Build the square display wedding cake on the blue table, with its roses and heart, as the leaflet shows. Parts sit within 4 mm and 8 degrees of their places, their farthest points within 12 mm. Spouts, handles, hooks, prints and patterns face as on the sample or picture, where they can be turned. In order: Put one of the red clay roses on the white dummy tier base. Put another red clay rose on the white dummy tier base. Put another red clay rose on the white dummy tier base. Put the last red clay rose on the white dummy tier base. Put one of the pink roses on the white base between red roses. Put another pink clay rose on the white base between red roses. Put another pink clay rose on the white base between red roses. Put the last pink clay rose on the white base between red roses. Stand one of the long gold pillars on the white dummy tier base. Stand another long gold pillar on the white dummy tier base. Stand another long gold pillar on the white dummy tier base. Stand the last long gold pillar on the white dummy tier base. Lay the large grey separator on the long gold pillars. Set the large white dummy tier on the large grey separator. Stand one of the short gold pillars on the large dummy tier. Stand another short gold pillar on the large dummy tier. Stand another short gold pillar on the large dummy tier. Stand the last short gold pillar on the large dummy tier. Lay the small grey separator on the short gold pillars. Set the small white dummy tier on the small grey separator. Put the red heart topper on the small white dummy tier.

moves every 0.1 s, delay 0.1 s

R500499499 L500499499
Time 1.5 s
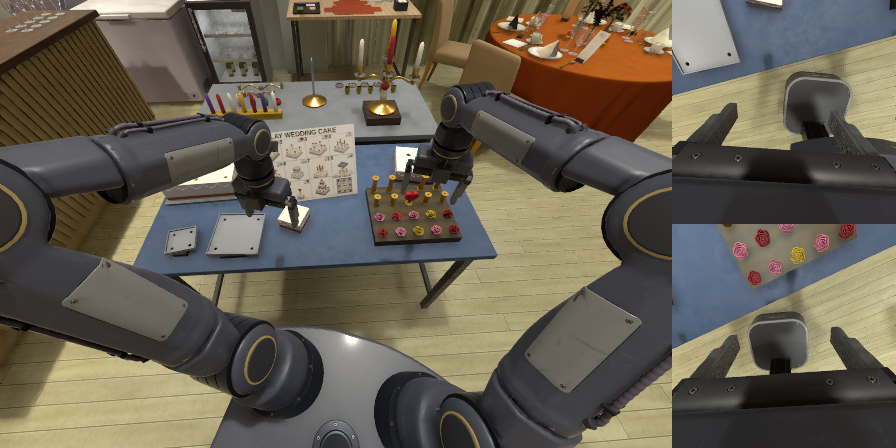C554 R556614355500600500596500473110e576542281 L459621343500600500596500473110e429534276 E516554

R500497499 L500497499
R500491499e500492500 L500491499e500491501
R500482499e500483500 L501482499e500482501
R500474499e500477500 L501474499e500477500
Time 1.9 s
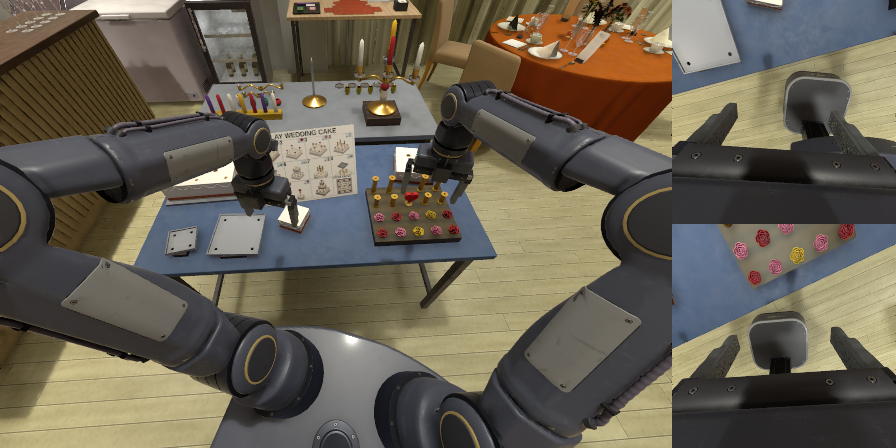C554 R556614355500600500596500473110e576544281 L459621343500600500596500473110e429535276 E516554

R500472498e500477500 L500473498e500478499
R500474499e500478500 L500474499e500478499
R500477499e500478500 L500477499e500478501
R500479499e500479501 L500479499e500478501
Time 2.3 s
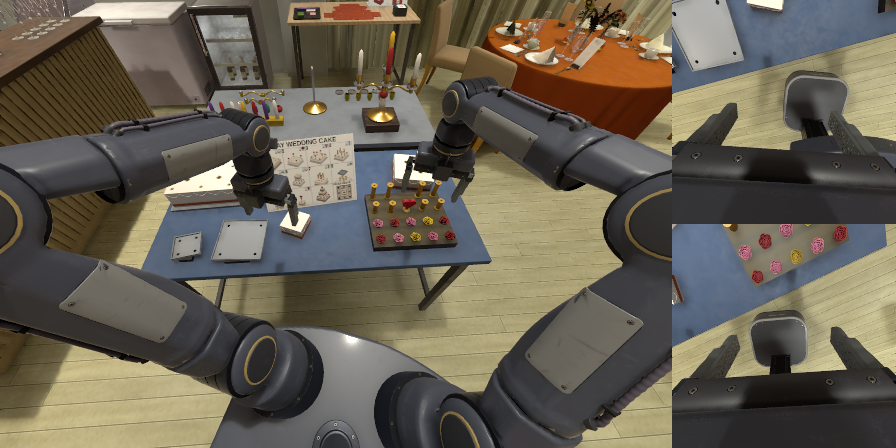C554 R556612356500600500596500473110e576543280 L459619343500600500596500473110e429535276 E516554

R500478499e500478500 L500478499e500478501
R501482499e500479501 L500481499e501478502
R501489499e500484501 L500489499e501483503
hold
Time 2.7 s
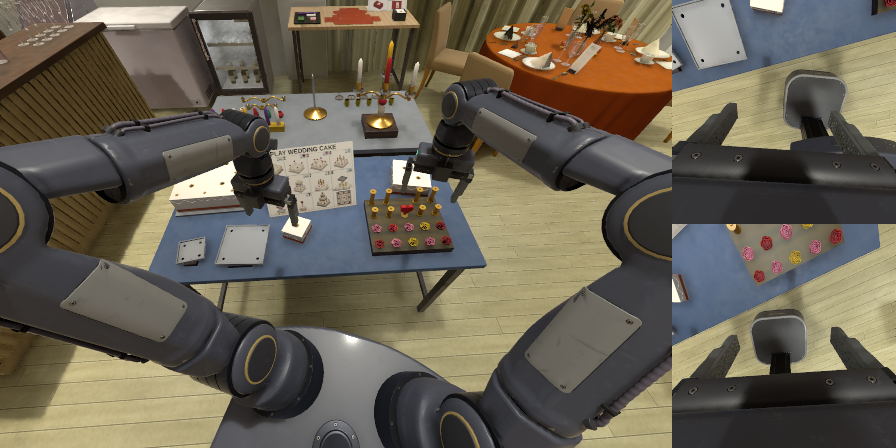C554 R556614356500600500596500473110e576543281 L459620343500600500596500473110e429535276 E516554

hold
hold
hold
R500499497
R506499492
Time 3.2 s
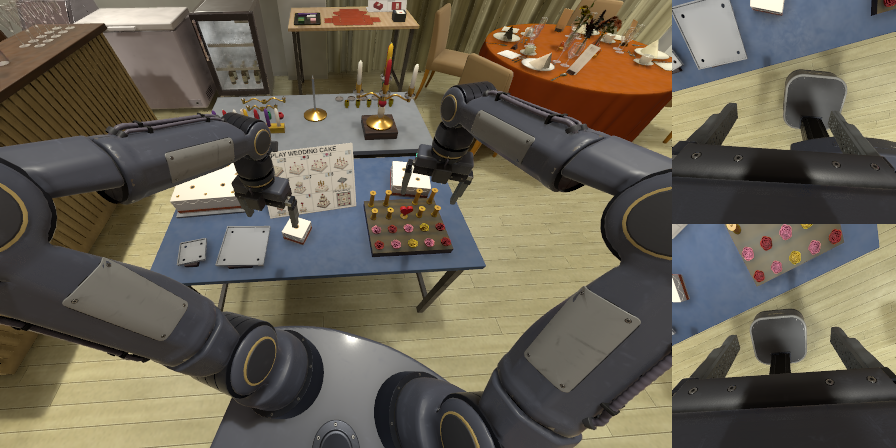C554 R556614356500600500596500473110e576542281 L459621343500600500596500473110e429534276 E516554

R513499485
R523499475500503500500
R530500466500506500500
R534500460500508500500
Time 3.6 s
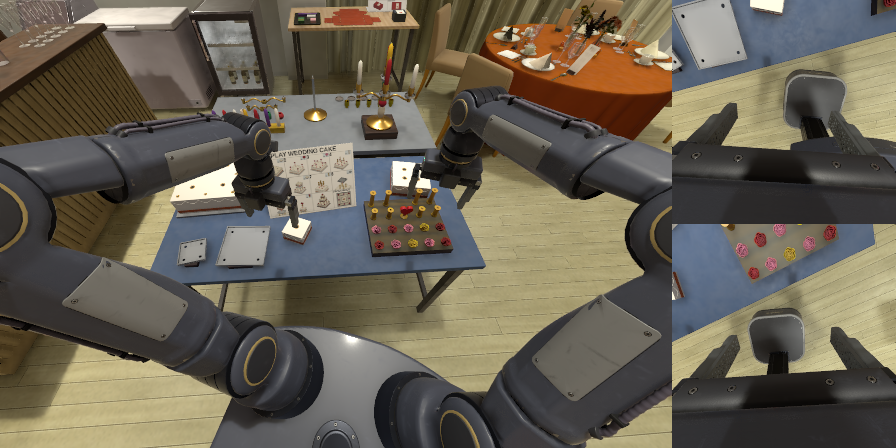C554 R561614350500600500596500471110e578540275 L459621343500600500596500473110e429534276 E516554

R535500458500509500500
R536500456500510500500
R535499455500509500500
R534499454500509500500
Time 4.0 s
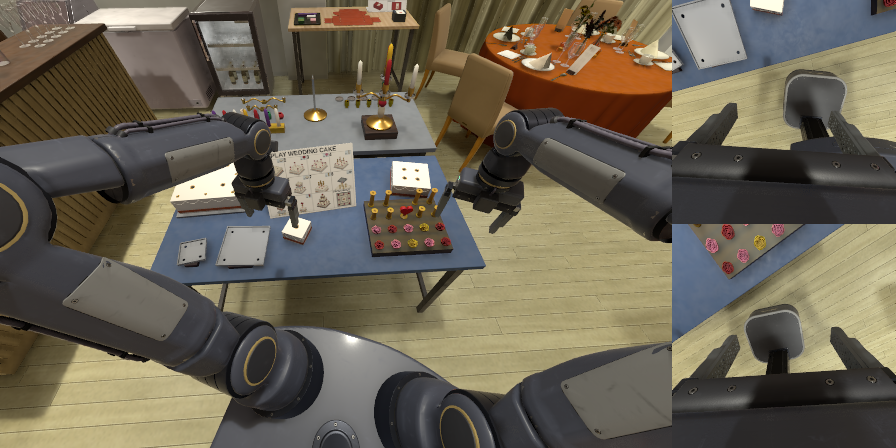C554 R575615334500600500591500460110e583536258 L459621343500600500596500473110e429534277 E516554

R533500454500509500500
R532500453499509500500
R531500452499509500500
R529499452500509500500
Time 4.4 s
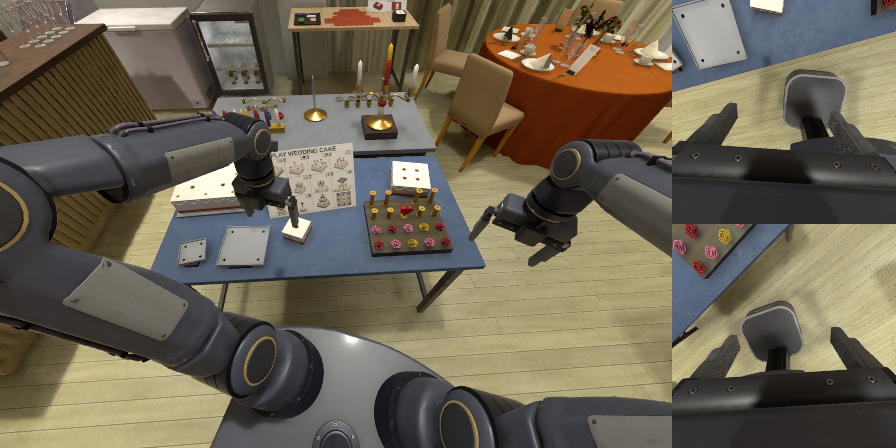C554 R589615315500600501586501448110e583534240 L459621343500600500596500473110e429534277 E516554

R529500451500509499500
R527500452499509499500
R527500451499509500500
R526499450500509500500
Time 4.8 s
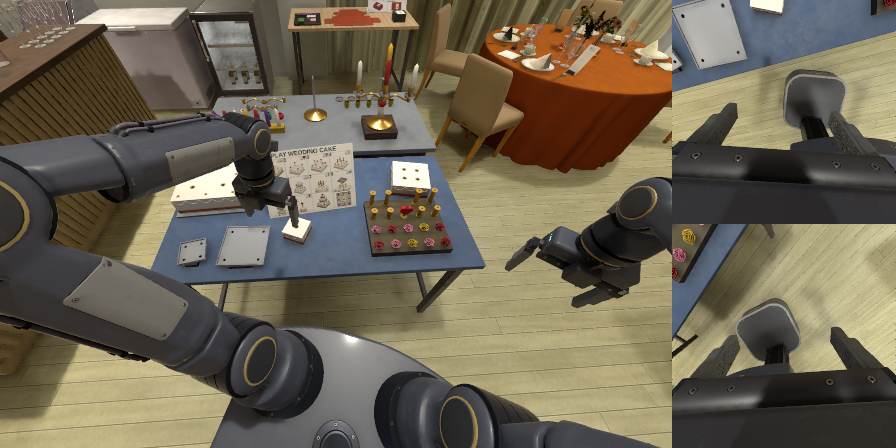C554 R601615296500600500578500438110e578534224 L459621343500600500596500473110e429534277 E516554

R525499449500509500500
R524500449499509500500
R523500450499509500500
R519500457500507499500
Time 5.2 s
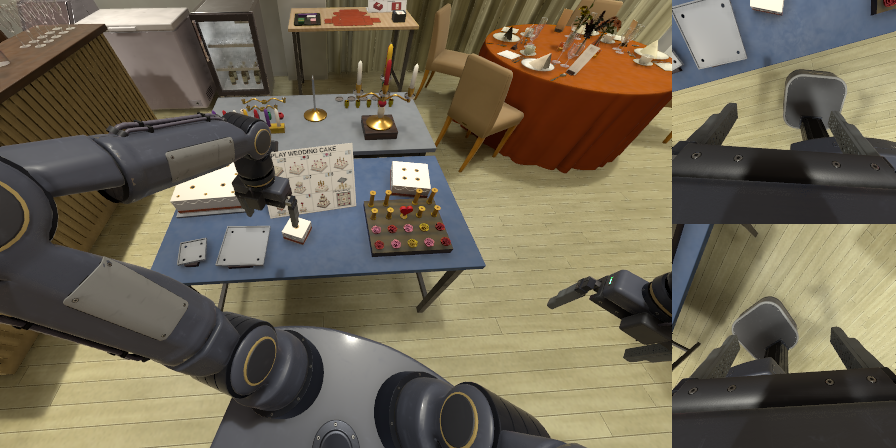C554 R612615275500600501569501428110e571535212 L459621343500600500596500473110e429534277 E516554

R515500463500505499500
R511500473
R507499482499501500500
R503499492
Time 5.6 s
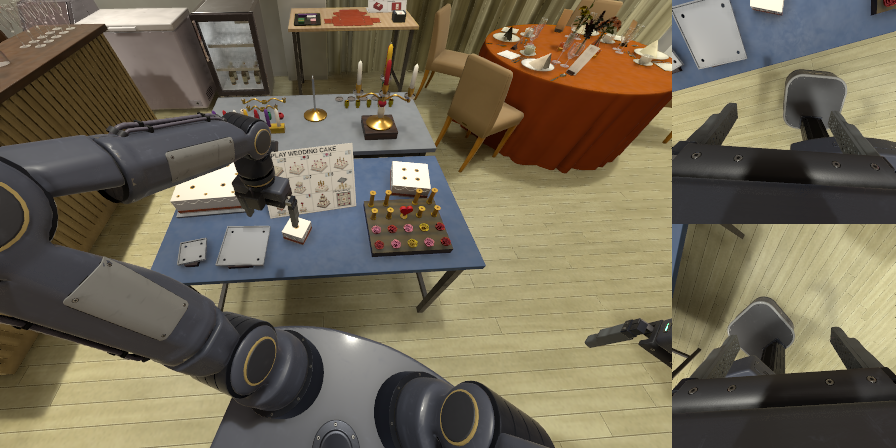C554 R618615260500600501563501423110e565537206 L459621343500600500596500473110e429534277 E516554

hold
hold
hold
B502502498
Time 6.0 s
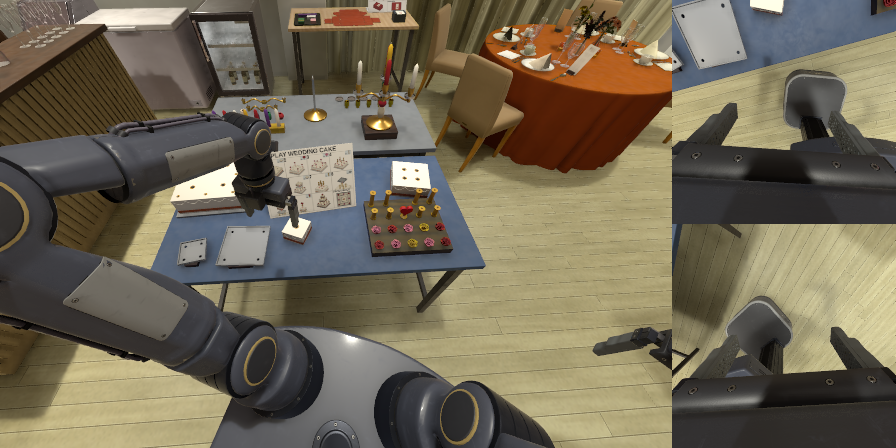C554 R619615257500600500563500423110e564537205 L459621343500600500596500473110e429534277 E516554

B506507494
B513514487
B521522479
B529530471
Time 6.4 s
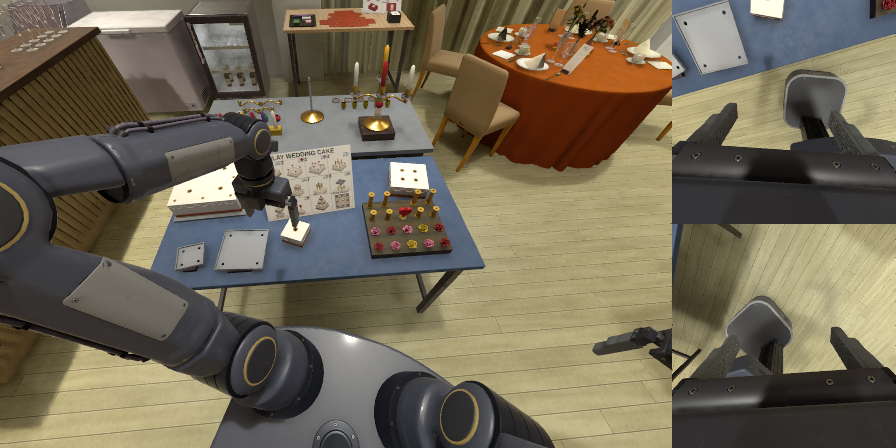C554 R619615258500600500563500423110e565537206 L459621343500600500596500473110e429534276 E516554

B534536466
B540541461
B544544457
B548548453
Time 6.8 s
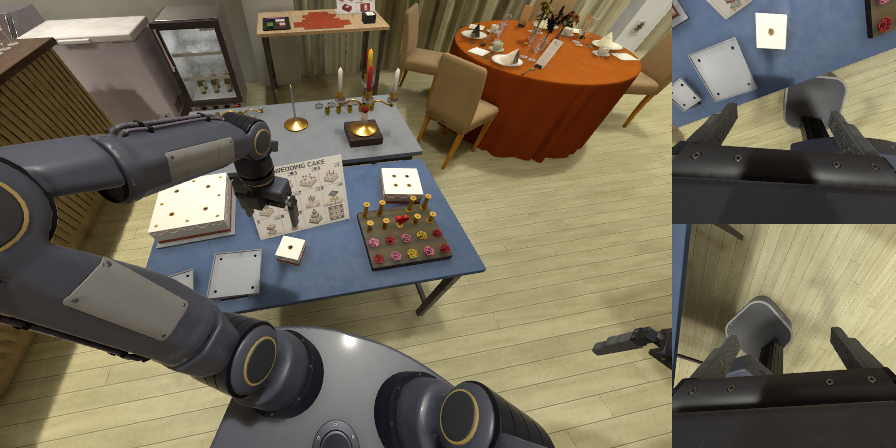C554 R619615258500600500563500423110e567537204 L459621343500600500596500473110e430534274 E516554

R500500501 B549550452
B549550452
B550550451
B548548453
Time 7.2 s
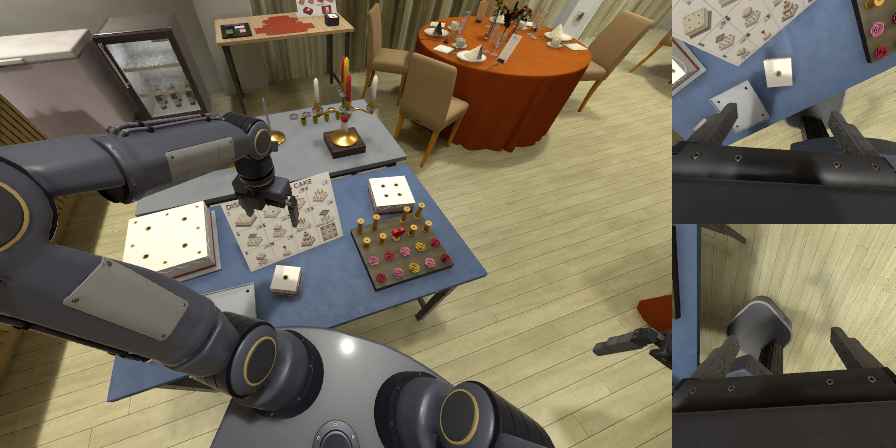C554 R619615258500600500563500423110e567537204 L459621343500600500596500473110e430534273 E516554

B543545457
B540542460
B535536465
B529530471
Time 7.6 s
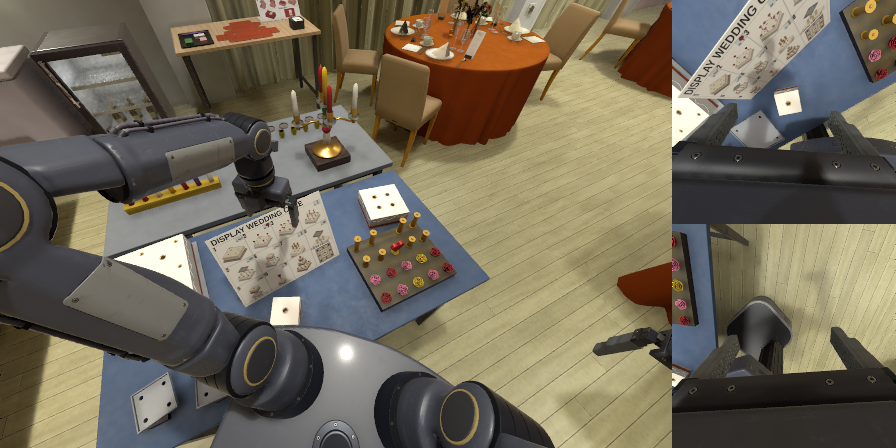C554 R620615257500600500563500423110e567537204 L459621343500600500596500473110e430534274 E516554

B522523478
B515516485
B508508492
hold
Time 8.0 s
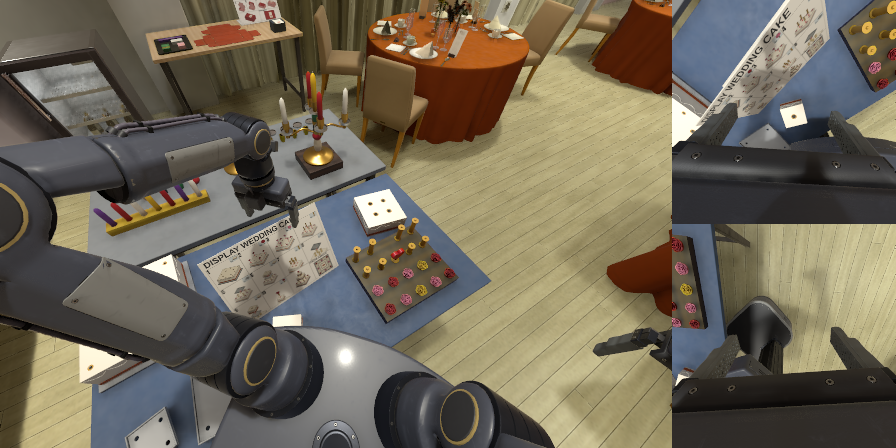C554 R619615257500600500563500423110e565537204 L459621343500600500596500473110e430534276 E516554

hold
hold
hold
hold
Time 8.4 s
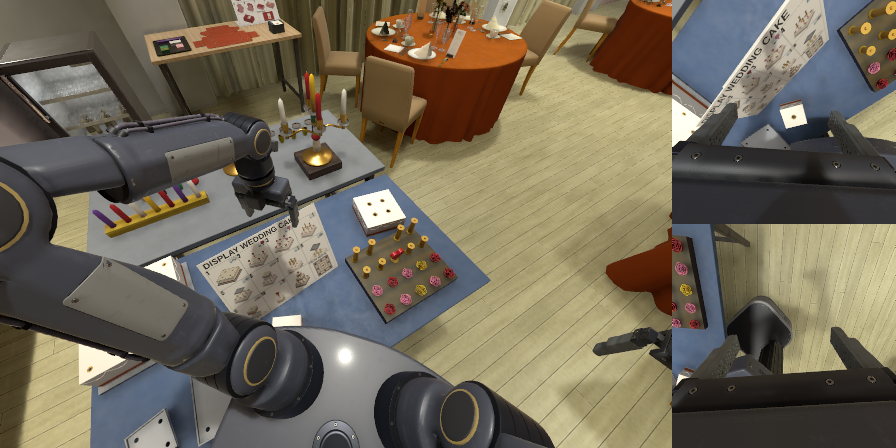C554 R619615257500600500563500423110e564537206 L459621343500600500596500473110e429534277 E516554

hold
hold
E496500
E477503
E452506
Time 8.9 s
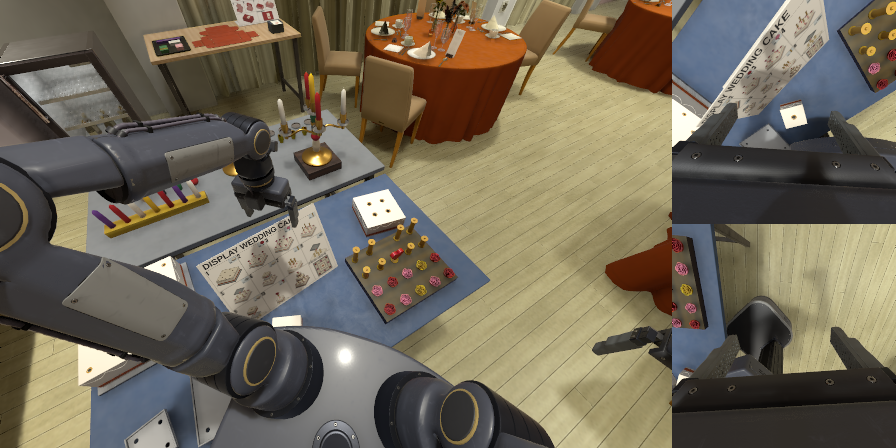C554 R619615258500600500564500423110e565537206 L458621343500600500596500473110e429534277 E516554

E433508
E435508
E455505
hold
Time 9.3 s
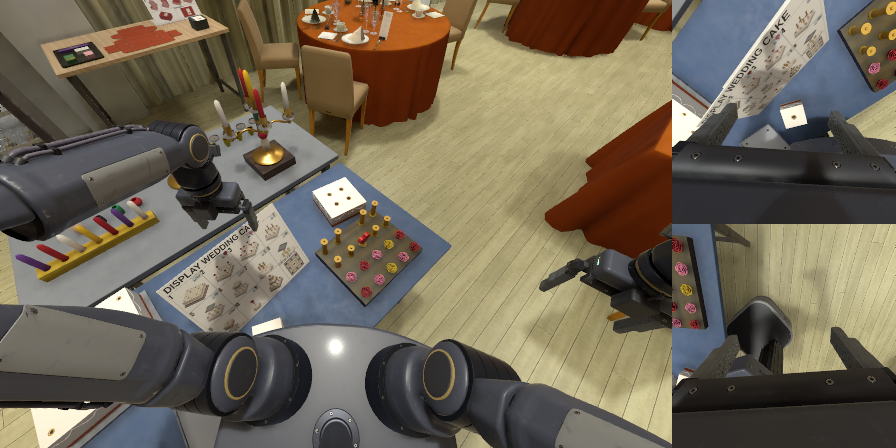C556 R609615287500600500581500441110e569536223 L433621330500600500600500498110e420533259 E502556

hold
hold
hold
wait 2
L507505501
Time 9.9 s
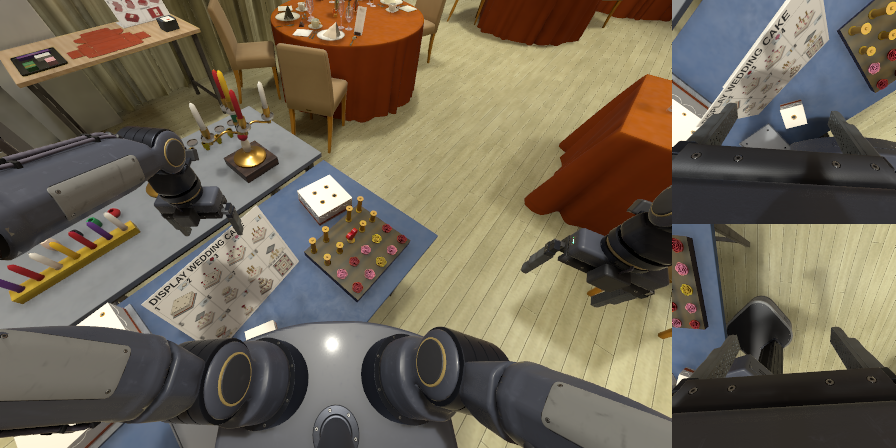C556 R606615293500600500584500445110e570536227 L428621327500600500600500503110e419533255 E499556

L516513503500501500500
L527522506500504500500
L535529509500507500500
L542534510500510500500
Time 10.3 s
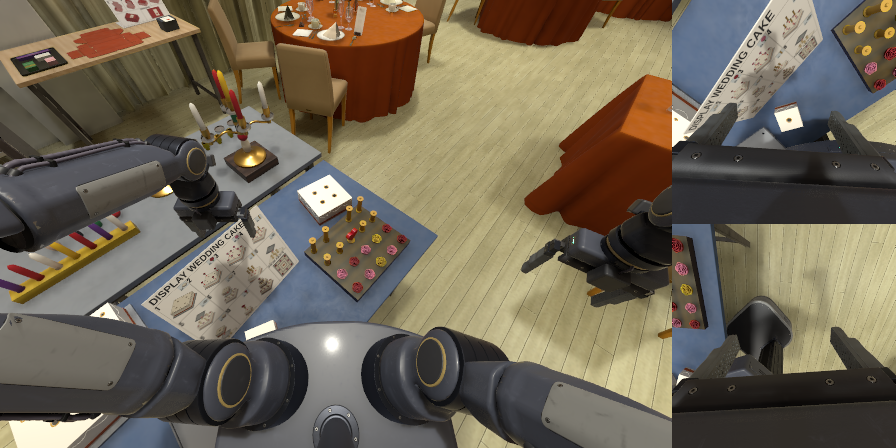C556 R606615293500600500584500445110e570536227 L436627328500600500600500499110e419533259 E499556

L544535510500510500460
L545535510501510500460
L544536510501510499460
L544535510501511499500
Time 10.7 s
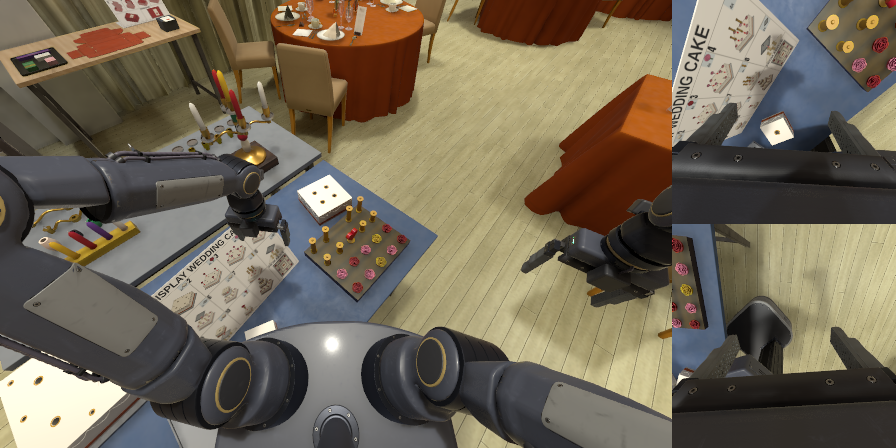C556 R606615293500600500584500445110e569536227 L454642333499600500599501485110e423535277 E499556

L544535511500511499460
L544535511500510500460
L544536511501510500469
L543535510501510499500
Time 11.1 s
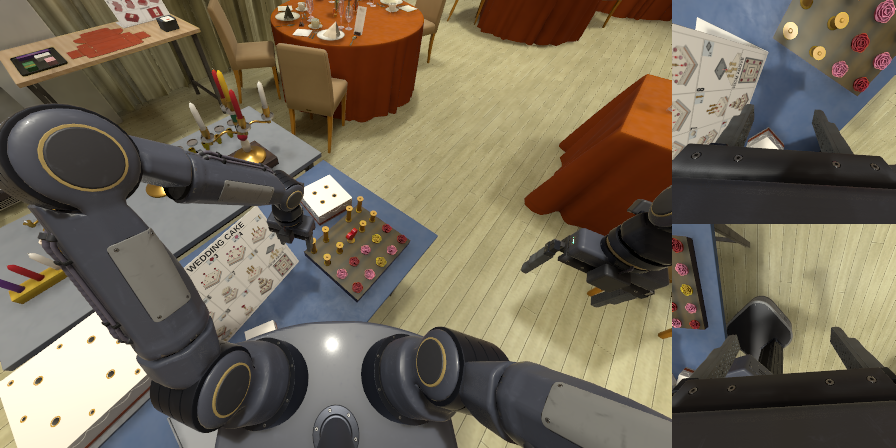C556 R606615293500600500584500445110e569536227 L472657338499600499595500470069e433541297 E499556

L544535510500510499500
L543534510500510500500
L544536510501511500500
L544536510501511499500
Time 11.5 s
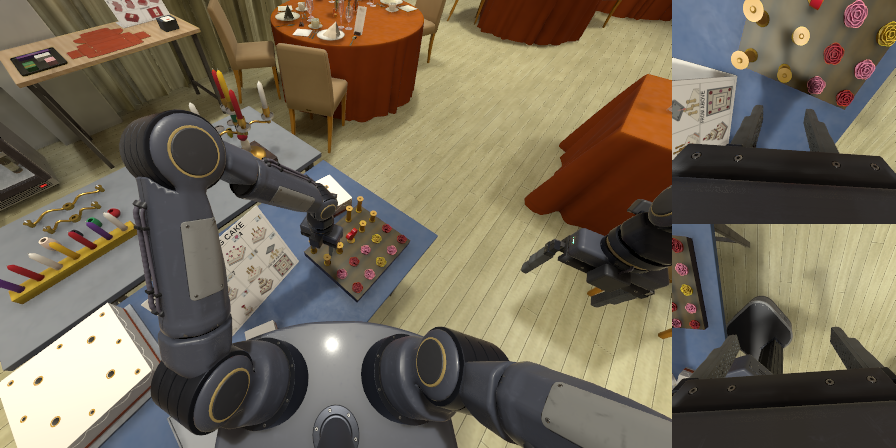C556 R606615293500600500584500445110e569536227 L491672342499600499590500456049e448551312 E499556

L543534510501510499500
L538531509501508499500
L533526507501507500500
L524519505
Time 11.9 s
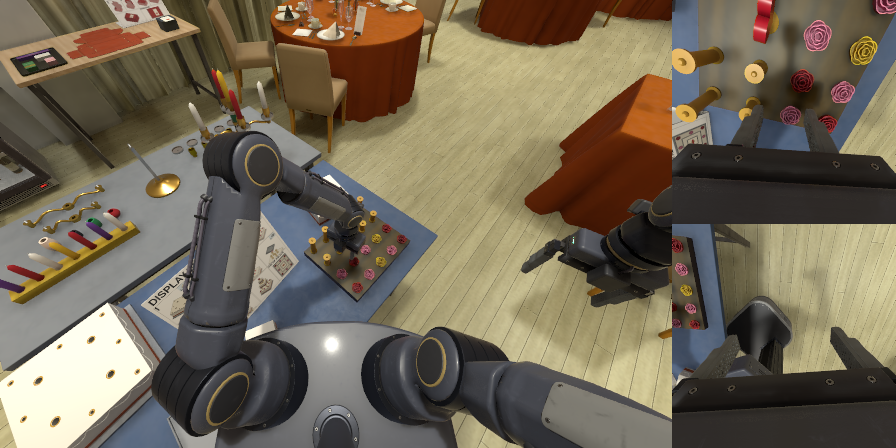C556 R606615293500600500584500445110e569536227 L507686346500600500583500445049e463565322 E499556

L516512504
L506505502500500499500
L501501500
hold
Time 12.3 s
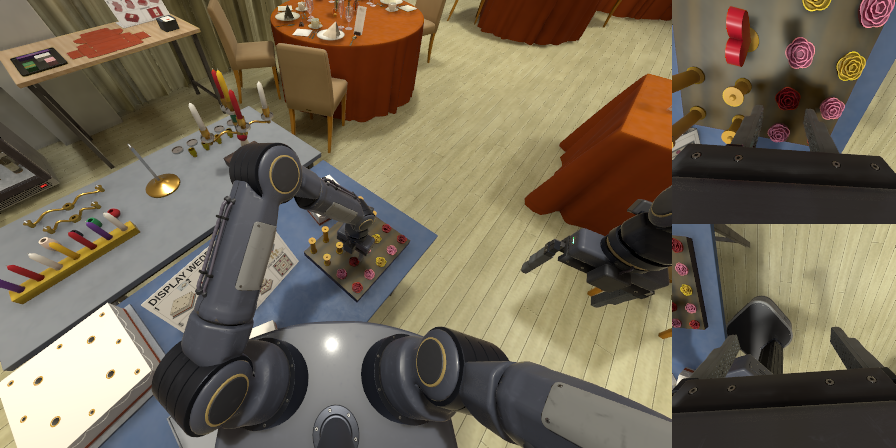C556 R606615293500600500584500445110e569536227 L513691348500600500582500443049e470571324 E499556

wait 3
L499499499
L498498498
hold
L499499499
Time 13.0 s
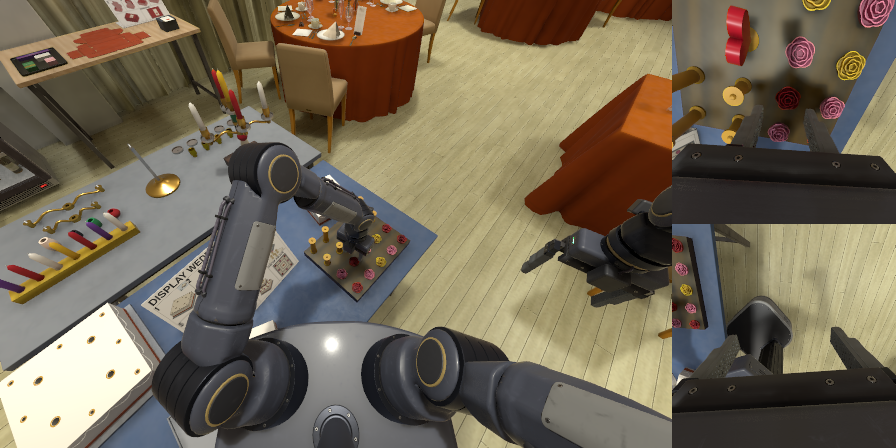C556 R606615293500600500584500445110e569536227 L513691347500600500582500443049e469571324 E499556

hold
hold
L502507498
L505516497
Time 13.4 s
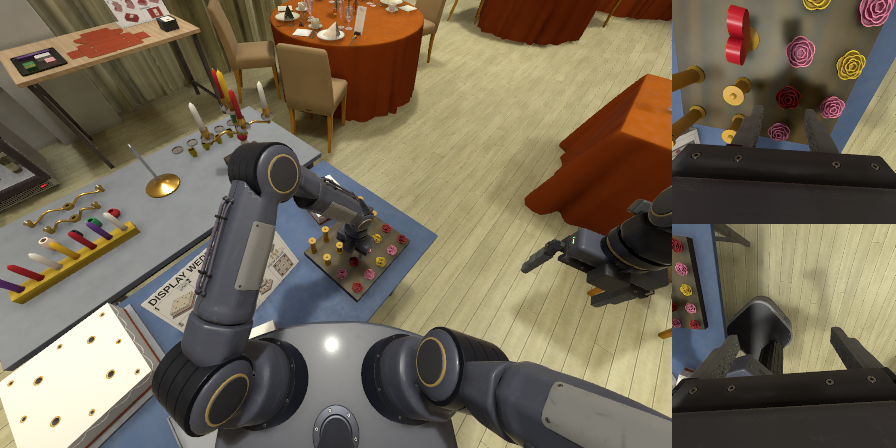C556 R606615293500600500584500445110e569536227 L513691348500600500582500443049e469571324 E499556

L504522497
L502524498
L500521499
L499516499
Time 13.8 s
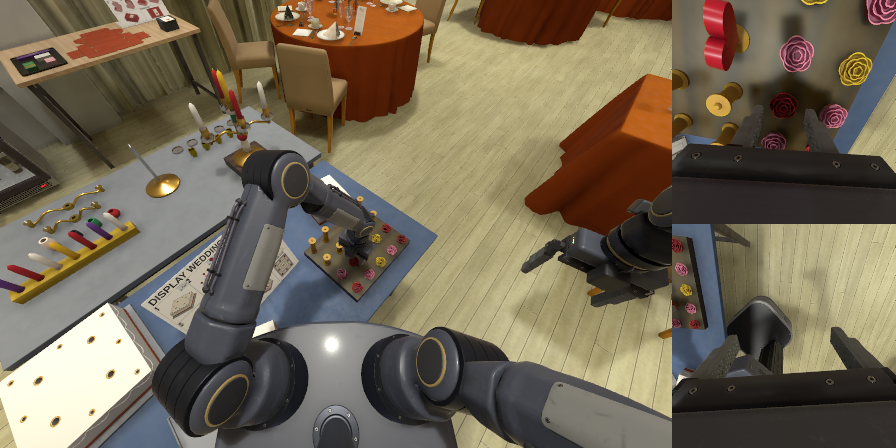C556 R606615293500600500584500445110e569536227 L515699347500600500582500443049e473577326 E499556

L499513499
L499511499
L499506499
L499502499
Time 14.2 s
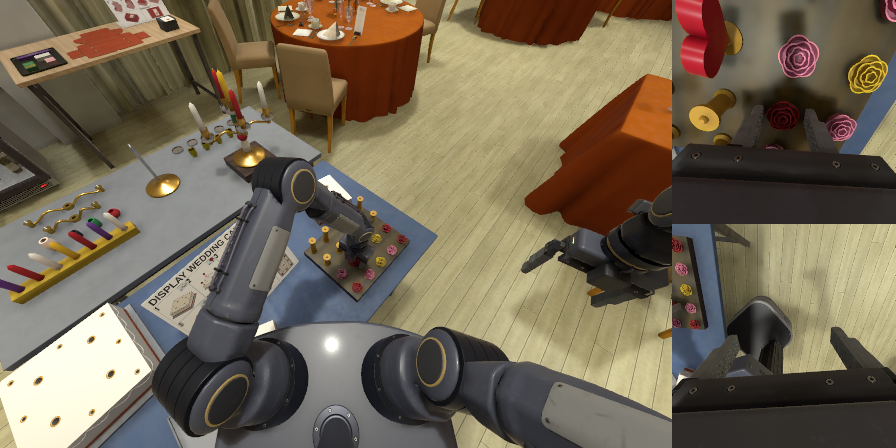C556 R606615293500600500584500445110e569536227 L515705347500600500582500443049e475581327 E499556

hold
L499499500500500500481
L499499500
hold
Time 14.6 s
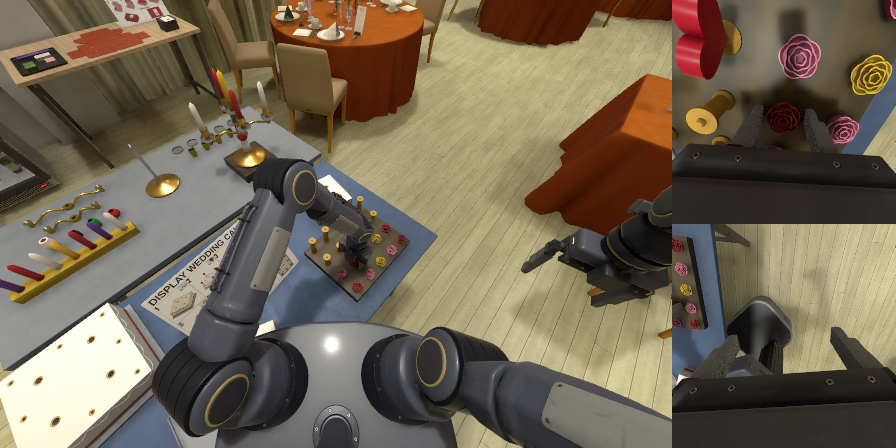C556 R606615293500600500584500445110e569536227 L515706347500600500582500443048e476582327 E499556

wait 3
L500500499500500500495
hold
hold
L499500499
hold
L499498499
L499494499
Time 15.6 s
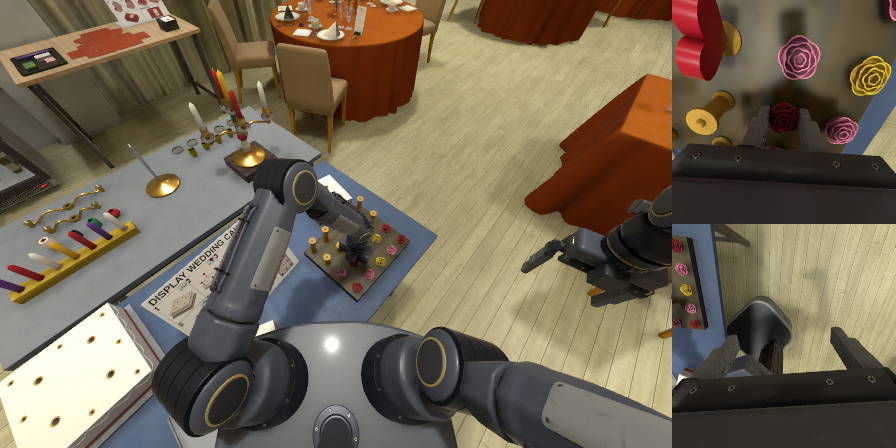C556 R606615293500600500584500445110e569536227 L515706347500600500582500443034e476582328 E499556

L499487499
L499480499e491486497
L495474500e486482497
L487469502e480478496
